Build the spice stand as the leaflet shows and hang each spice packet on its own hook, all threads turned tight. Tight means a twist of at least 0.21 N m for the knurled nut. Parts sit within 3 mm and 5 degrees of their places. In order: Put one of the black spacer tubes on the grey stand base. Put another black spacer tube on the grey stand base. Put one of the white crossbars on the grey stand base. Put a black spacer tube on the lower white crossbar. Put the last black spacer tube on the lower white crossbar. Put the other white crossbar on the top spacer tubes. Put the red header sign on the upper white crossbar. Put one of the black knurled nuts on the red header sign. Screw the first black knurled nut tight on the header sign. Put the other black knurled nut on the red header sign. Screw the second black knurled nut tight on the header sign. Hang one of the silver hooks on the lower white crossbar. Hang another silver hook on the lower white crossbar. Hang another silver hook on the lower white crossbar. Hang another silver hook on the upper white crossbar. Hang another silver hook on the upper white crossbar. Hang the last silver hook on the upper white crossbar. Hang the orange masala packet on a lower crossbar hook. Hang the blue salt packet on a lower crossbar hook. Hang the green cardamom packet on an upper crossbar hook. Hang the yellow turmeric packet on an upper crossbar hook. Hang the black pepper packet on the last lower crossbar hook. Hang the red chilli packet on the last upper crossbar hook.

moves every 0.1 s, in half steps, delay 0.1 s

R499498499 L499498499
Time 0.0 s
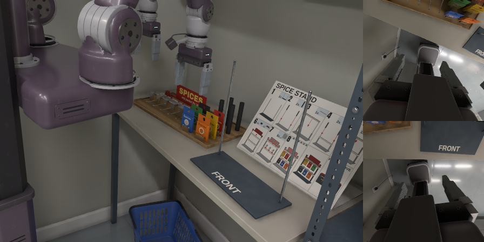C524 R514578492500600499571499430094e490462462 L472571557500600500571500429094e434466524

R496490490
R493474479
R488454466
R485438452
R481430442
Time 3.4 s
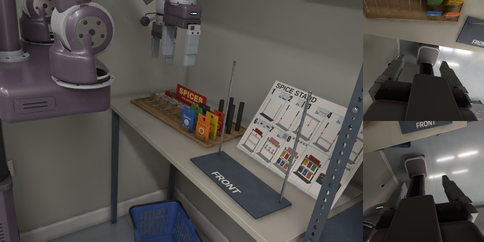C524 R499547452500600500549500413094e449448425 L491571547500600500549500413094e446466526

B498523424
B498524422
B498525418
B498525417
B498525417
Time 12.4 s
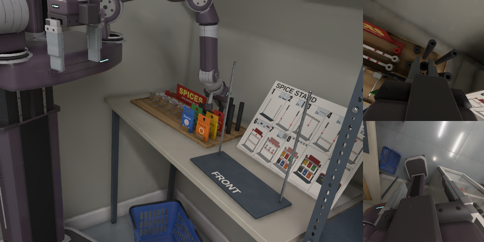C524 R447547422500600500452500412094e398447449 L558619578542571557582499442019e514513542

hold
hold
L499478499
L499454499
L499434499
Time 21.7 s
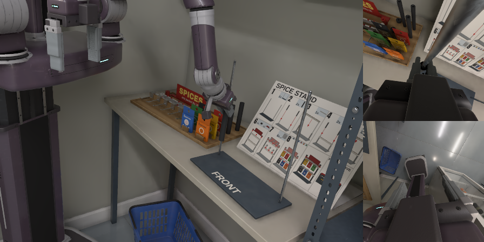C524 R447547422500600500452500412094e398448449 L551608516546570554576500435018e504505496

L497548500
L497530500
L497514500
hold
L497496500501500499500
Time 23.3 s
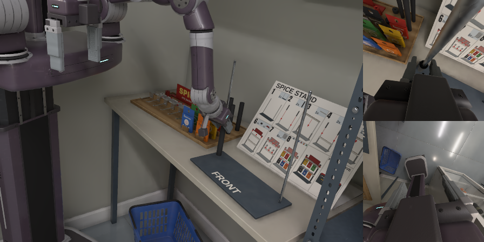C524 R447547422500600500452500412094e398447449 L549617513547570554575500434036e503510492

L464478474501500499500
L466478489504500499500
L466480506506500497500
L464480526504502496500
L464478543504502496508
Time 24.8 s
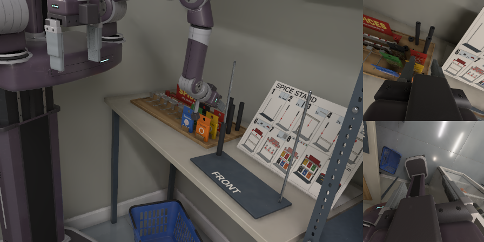C524 R447547422500600500452500412094e398448449 L550611550554555564577500436044e512513515

L556528543506496494500
L539522526504496496500
L519512512
hold
hold
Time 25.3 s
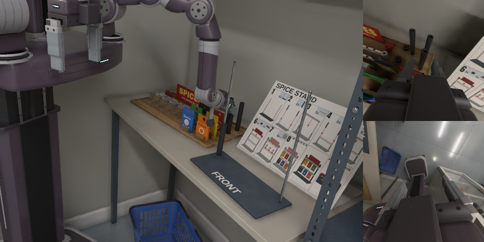C524 R447547422500600500452500412094e398448449 L561617558554550568579500438044e515521521

hold
hold
hold
L499498499
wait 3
L506504508
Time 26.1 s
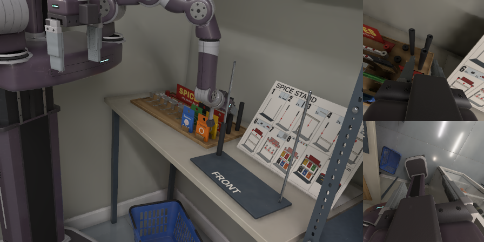C524 R447547422500600500452500412094e398448449 L561617558554550568578500438044e515521521

L513512518
L519518527
L523520531499500499500
L519518527
L512512520
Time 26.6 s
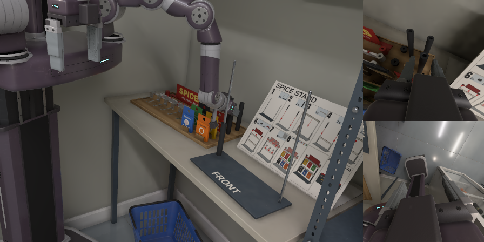C524 R447547422500600500452500412094e398448449 L566621564554550568579499438044e517527526

L506506511
hold
hold
L499496499500500500460
L497498500500500500460
L497498500500500500460
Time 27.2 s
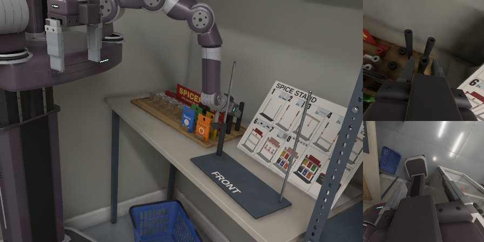C524 R447547422500600500452500412094e398448449 L568623566554550568578499438044e517528528

hold
hold
L499496499500500500460
hold
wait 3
L497476500
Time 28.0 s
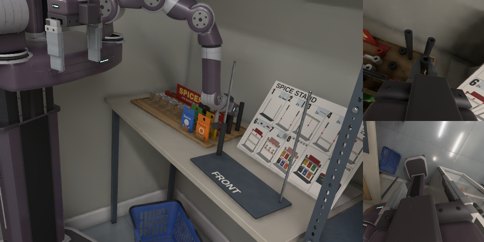C524 R447547422500600500452500412094e398448449 L568623566554550568578500438019e517528528

L499454499
L499440499499502499500
L500434497499504499500
L504430487497514500500
L510428479494526500500
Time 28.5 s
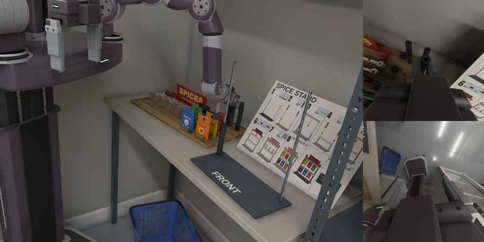C524 R447547422500600500452500412094e398448449 L568610565556551565576499435019e515512528

L514424469493532502500
L516420460493534502500
L518418450493536502500
L516420446493536502500
L516422440493538502500
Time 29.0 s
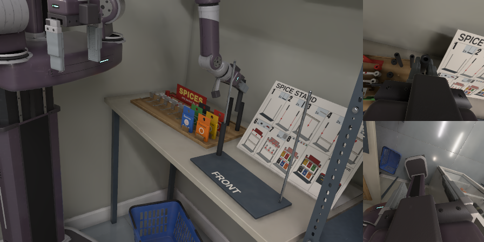C524 R447547422500600500452500412094e398448449 L572589555572555543553496416019e507490531

L515422436493538502500
L512424433494538500500
L510424429494538500500
L510428423494538500500
L509430419494538500500
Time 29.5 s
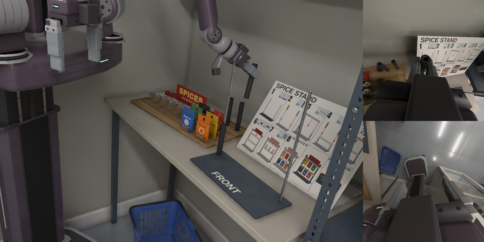C524 R447547422500600500452500412094e398448449 L576569537581557513522491403019e495474531

L509434414494538500500
L510436409496538499500
L511440405497538497500
L511442399499538496500
L510448398500538497500
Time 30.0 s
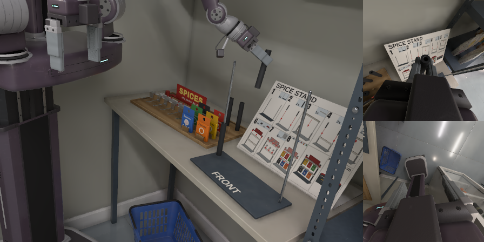C524 R447547422500600500452500412094e398448449 L579552513581556484488489401019e488466527

L511450397501538496500
L513454395501536496500
L511454394503534494500
L510456395504532493500
L510454395503532491500
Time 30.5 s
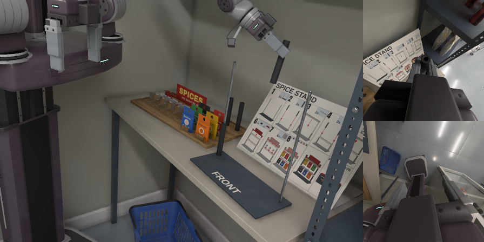C524 R447547422500600500452500412094e398448449 L583539483574554459455494411019e488465521

L510456398503532491500
L509458402503530491500
L506466419501524493500
L503476442500518494500
L500486469500510497500
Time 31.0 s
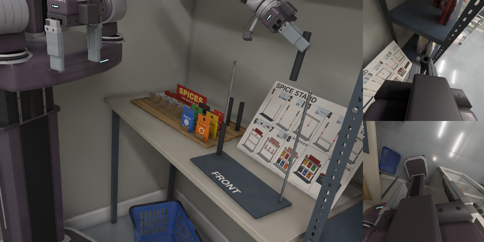C524 R447547422500600500452500412094e398448449 L585530462566551445436499423019e490467515

hold
hold
hold
hold
hold
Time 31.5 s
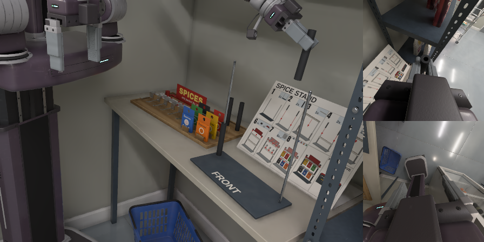C524 R447547422500600500452500412094e398448449 L585529459565550443434500425019e491467514

L507498484
L514498469499500499500
L519500454499500496500
L522502452
L515510467497500497500
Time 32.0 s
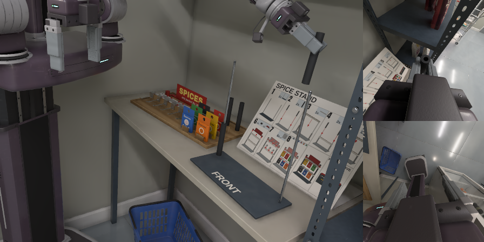C524 R447547422500600500452500412094e398448449 L589530450566549443434500425019e494472509

L505516486
L500518497
L499516501
L497510503
hold
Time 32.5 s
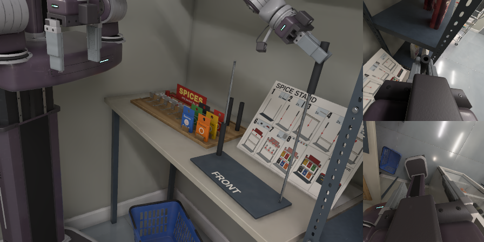C524 R447547422500600500452500412094e398448449 L591534448566548442434500425019e496476508

hold
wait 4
L496496501
hold
hold
hold
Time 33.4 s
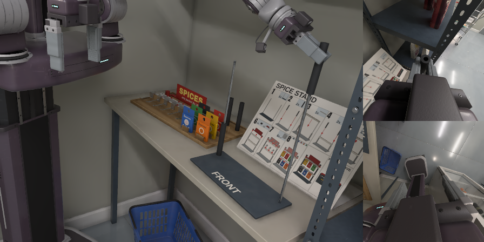C524 R447547422500600500452500412094e398448449 L590534448566548442434500425019e496475508

L497520503
L497544503
L499568501
L499582501
L497588503
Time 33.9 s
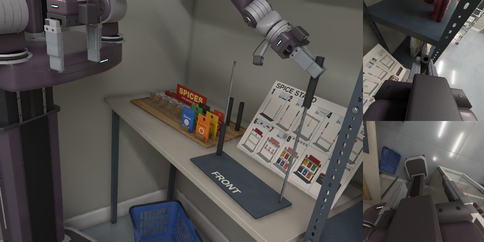C524 R447547422500600500452500412094e398448449 L590548448566548442434500425019e500482506

L497590503
L499592504
L499592504499498499500
L499590504
L499592504
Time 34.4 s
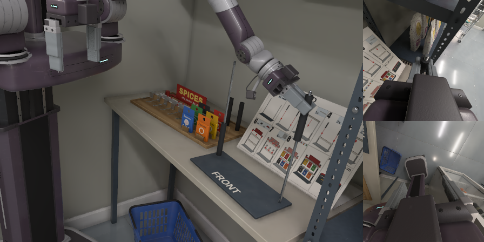C524 R447547422500600500452500412094e398448449 L590573448566548442434500425019e506498503

L500592506500500500500
L499590507
L499590507
L499592504
L497592506
